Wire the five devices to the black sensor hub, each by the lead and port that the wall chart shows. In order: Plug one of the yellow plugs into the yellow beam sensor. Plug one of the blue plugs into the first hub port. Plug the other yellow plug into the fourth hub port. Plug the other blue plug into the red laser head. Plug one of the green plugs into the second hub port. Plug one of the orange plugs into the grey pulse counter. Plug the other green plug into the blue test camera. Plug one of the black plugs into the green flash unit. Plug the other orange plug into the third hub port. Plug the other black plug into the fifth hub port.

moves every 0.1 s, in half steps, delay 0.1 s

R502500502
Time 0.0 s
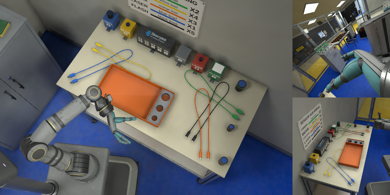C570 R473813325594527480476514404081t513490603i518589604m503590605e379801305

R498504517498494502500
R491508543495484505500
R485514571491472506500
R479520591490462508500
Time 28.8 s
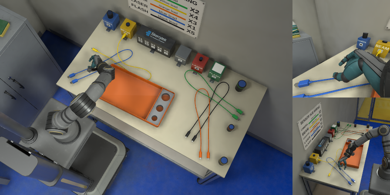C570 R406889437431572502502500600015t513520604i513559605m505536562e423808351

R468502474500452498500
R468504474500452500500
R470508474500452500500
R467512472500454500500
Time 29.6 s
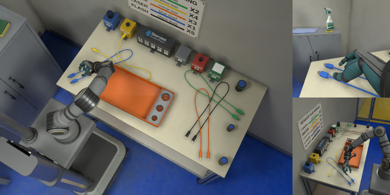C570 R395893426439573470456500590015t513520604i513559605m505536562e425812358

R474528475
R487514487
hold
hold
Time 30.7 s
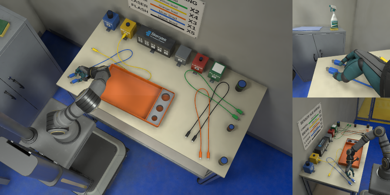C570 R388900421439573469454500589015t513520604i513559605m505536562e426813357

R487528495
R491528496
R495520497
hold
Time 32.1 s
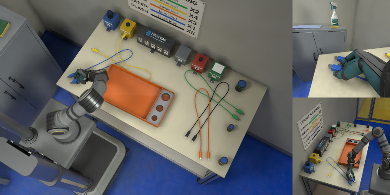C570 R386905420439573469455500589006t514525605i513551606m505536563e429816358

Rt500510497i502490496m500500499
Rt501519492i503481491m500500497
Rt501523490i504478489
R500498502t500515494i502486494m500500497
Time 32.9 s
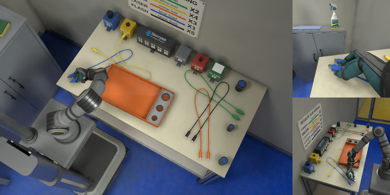C570 R386901421439573469455500589004t513527604i514549605m505537558e427814358

R500466500t501514496i502486495m500500497
Rt501512497i501488496
Ri501489496m500500498
R502498500t501511496i502489496m500501498
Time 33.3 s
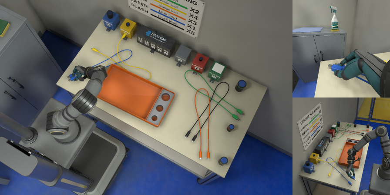C570 R385895420439573469455500589004t513527604i513549605m505537554e423810355

hold
hold
R509472504
R514446509498504498500
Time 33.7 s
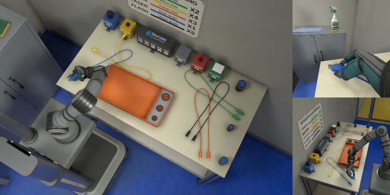C570 R385895420439573469455500589004t513527604i513549605m505538553e423810355

R519432510491516496500
R516436509484528493500
R516442507478536493500t502514496i502486495
R516446507478538493500t502517494i503484493
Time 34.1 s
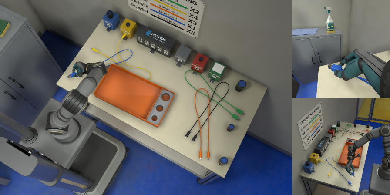C570 R388884422438573471464506593004t513527604i513549605m505538553e415803352

R516446507476540495500t502519493i503481492
R516446507477540497500t503522491i504479490
R514446507475540499500t503524490i502477488
R516448507475540499500t505525489i500476487
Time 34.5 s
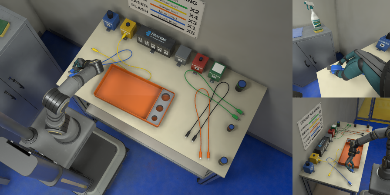C570 R391875423435572476488521597003t512528604i517549605m505538553e398796351

R520448508476540501500
R525452511478538501500t506522491i503479490
R534458513476538503500t505519493i503481492
R540464516477540505500t504512497i501489496m500500499
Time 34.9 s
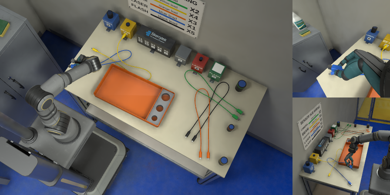C570 R395865425429569483513536592003t513527604i513549605m505538553e381794354

R549474518477540505500t503511496i502490496
R551482519477540507500t502511497
R553492519477540507500t501511496i502489496
R555496519477540509500
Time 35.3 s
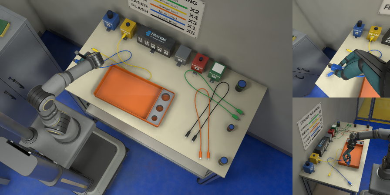C570 R402862428424565490530548583004t515527604i514550605m505538552e383794353

R556500521479540509500
R556500521480540511500t500512496i501487495m500500501e568512485
R556502521480540513500t500511497i501488496
R555500519481540514500t500512496i502487495
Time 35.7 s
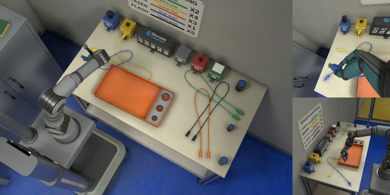C570 R411862432420559500544560567004t515527604i513550605m505538552e395795351

R553502519483540514500t501515495i503485494
R553502519483540516500t501517494i503482493
R553502519483540516500t501520492i504480491
R555502519483540518500t501517494i503482493
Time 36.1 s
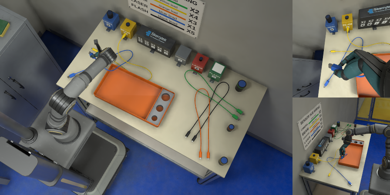C570 R421862436416552516552572546003t515527604i513549605m505538553e406798351

R553502519485540518500t501520492i504480491
R553502519486540519500t501522491i504478489
R553502519488540521500t502525489i505476487
R553502517490540521500
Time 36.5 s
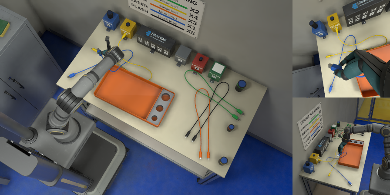C570 R429862440416545529553580529003t515528604i514549605m505538553e410801353

R553502517490540521500i504476488
R551502517493540522500
R551502519493540524500
R551502519495540524500
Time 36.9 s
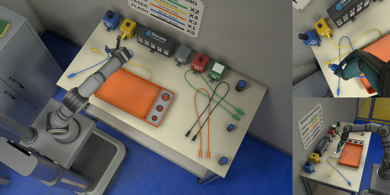C570 R438862443419536547547588512003t515528604i514549605m505538553e416804355

R553502517497540523500
R551502517497540523500
R551502517499540523500
R551500519499540523500
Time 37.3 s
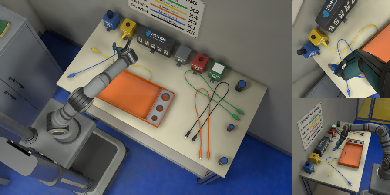C570 R447862447428527564535594500003t515528604i514549605m505538553e420807356

R549502518501540524500
R549502518503540524500
R549506520505542523500
R547512520507542523500e520518496
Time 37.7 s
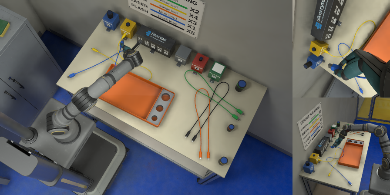C570 R456862451442517580521598494003t515528604i514549605m505538553e423810357

R544520521507540523500t501524490e519518494
R537530520509540521500
R531540522508534519500
R526550523507530515500
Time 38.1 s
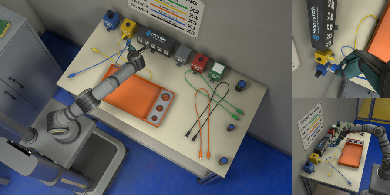C570 R464865455461507592506600495003t514528604i514549605m505538553e427813357

R522562524
R518570525503510503500t501521491i504478489
R516576527t501520492i504479490
R516578527t500512496i502487495m500500499
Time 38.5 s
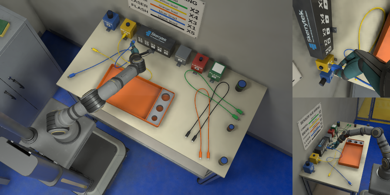C570 R468878460470502595500600498003t514528604i513549605m505538553e432820360

R516578527
R516578525t500514495i503485494
R515572523t500517494i503482493
R513564522t500515495i503484494
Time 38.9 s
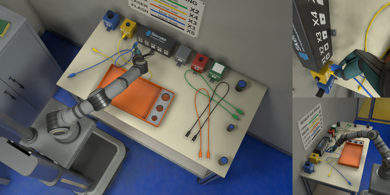C570 R471891464470502595500600498004t514527604i514549605m505538552e437830365

R511548520t501517494i503482492
R510532518t501520492i503480490m500500501
R507516513t500513496i501486494
Rt500511497i502489496
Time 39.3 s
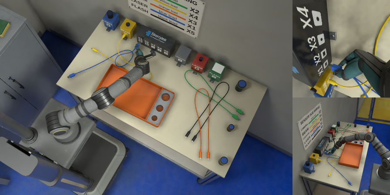C570 R472898468470502595500600498004t514527604i514549605m505538552e438836368

hold
hold
hold
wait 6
R503500503500496500500
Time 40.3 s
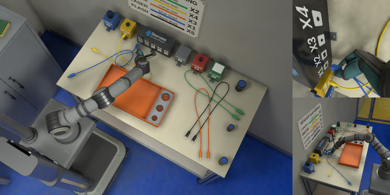C570 R473898468471502596500600498004t514526604i514549605m505538553e438836369

R504502507502492500500
R506502509502488500500
R506502507502490498500
hold
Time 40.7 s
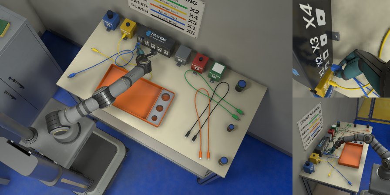C570 R473898469466502594501600498004t514526604i514549605m505538553e438839370

hold
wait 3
R501500504
R502500508
R503500512
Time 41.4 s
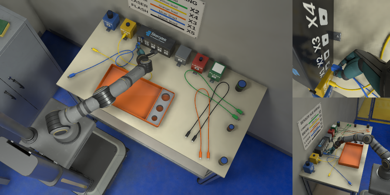C570 R473898469465502594502600499004t514526604i514549605m505538553e439840371

R505498513
hold
hold
Rt503514495i502486495
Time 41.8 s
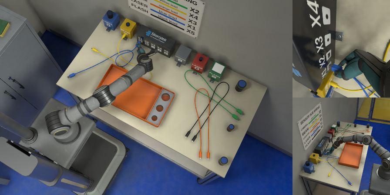C570 R474898471465502593502600498004t513527604i513549605m505538553e438842373

Rt504517494i503484493
Rt504519493i504481492
Rt504521492i504479490
Rt504524490i505477489
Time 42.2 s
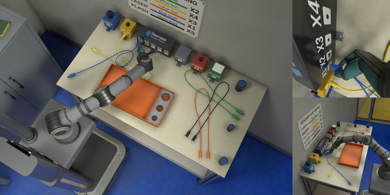C570 R474898471465502594502600499004t513527604i513549605m505538553e438842373

Rt504525489i505476488
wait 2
R504498509t504529486i506472484
R507496515i506471483
R509494521t505529485
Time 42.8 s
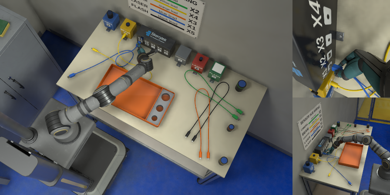C570 R474898472465502593501600498003t513528604i513549605m505538553e438843374

R509494523
R507494521500500500500
R506496517t506528486
Rt505528486
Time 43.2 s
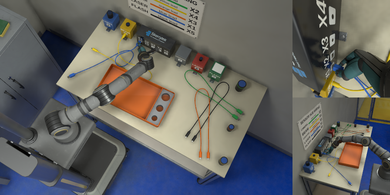C570 R475898473464502593501600498002t511530603i513550605m505538553e437845376

hold
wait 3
R505496513
R507494515
R508494517
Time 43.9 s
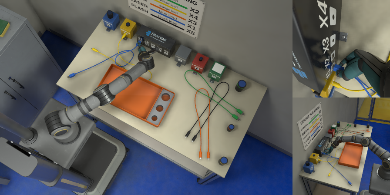C570 R475898473464502593501600498002t509530603i513550605m505538553e437846376

R508494517
R506494517
hold
hold
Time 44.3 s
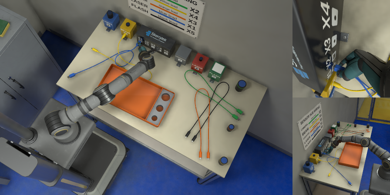C570 R476898474464503593501600498001t507531602i513551605m505538553e437847377

hold
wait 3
R501496506t505514495i503483493
R500498498t501500500i500499500
R499498496t500499500i500501500
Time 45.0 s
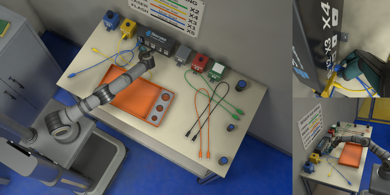C570 R476898474464502593501600498002t507531602i513552606m505538553e437847377

Rt500498500i500501500
Rt500498500i500501500
R498500498t500498500i500501500
R491502488t502493501i500505499m500499503
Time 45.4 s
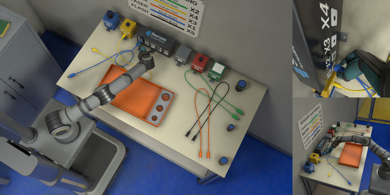C570 R475898474464502593501600498006t507528603i513554606m505538553e438845376

R483502477t504493501
R479502470t505494502i500503500m500498504
R479502470m500499506
R485500479m500500505
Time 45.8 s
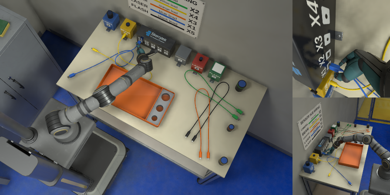C570 R473898470465502594501600498014t511521604i513559605m505536557e438841372

Rm500500503
Rt501500500m500500502
R500500500m500501502
Rm500501501
Rm500501501
hold
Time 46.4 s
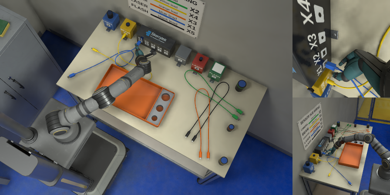C570 R471898468464502593501600498015t512520605i513559606m505537562e438838370

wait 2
R502500500t500503500i500496500
Rt500506500i500494500
Ri500494500
Rt500505500i500493500
Rt500505500i501493500
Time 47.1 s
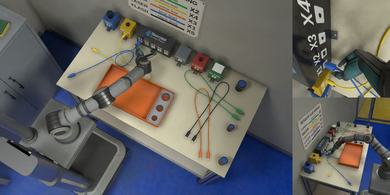C570 R472898468464502593501600498008t513525605i513554606m505537562e438838370

Rt500505500i501493500
Rt500505500i501493500
Rt500505500i501494499
Rt501507498i502491497
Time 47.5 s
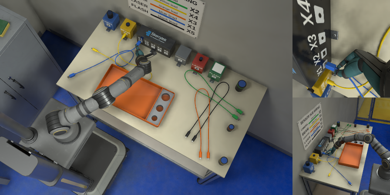C570 R472898468464502593501600498000t513530605i513547606m505537562e438838370

R500498502t503524490i505475488m500500498
Rt505537480i508465477m500500497
Rt506540476i509462473
Ri509463473m500500497
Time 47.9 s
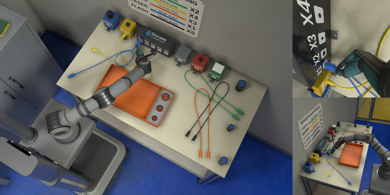C570 R472898468464502593501600498000t513531605i514543605m505537561e438838370

R504498507t507533480i507471478
R507496513t508519488i503488489m500500498
R510496518t507515491i502492493m500500498
R509496521t506507497i500501501m500500498
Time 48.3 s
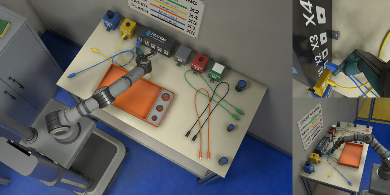C570 R473898469464502593501600498000t509551596i519520593m505539558e438840371

Rt506513493i501496497
R505496511t507515491i502491493m500499499
Rt507513493i502492494m500500498
Rt506503499i500499500m500500498
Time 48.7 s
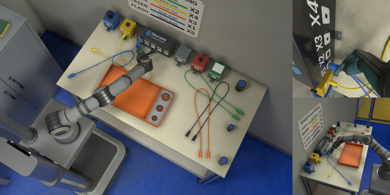C570 R473898470464502593501600498000t509553596i518522595m505541558e438841373

Rt504495503i500504503m500501498
Rt504489506i499509505m500501498
Rt504485507i499512505m500500499
Rt504493504i500504502m500497501
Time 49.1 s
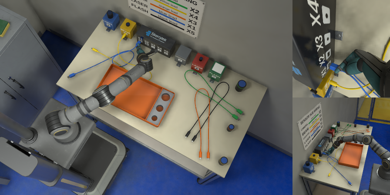C570 R473898471464503593501600498000t507552596i517527599m505544557e438841373

Rt506506497i503491494m500496501
R501498506t508511494i503486489m500497501
R498500502t507501500i502493495m500497501
R498498498t503482507i498517506m500496503
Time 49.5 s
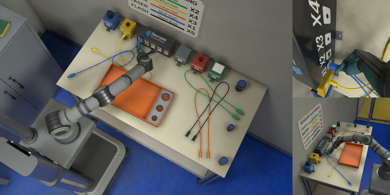C570 R473898471464502593501600498000t507553596i517525597m505542557e438841373

R500498498t501472508i495534510
Rt502470508i496531509m500496504
Rt503464508i495533509
R495500505t506469505i496529505
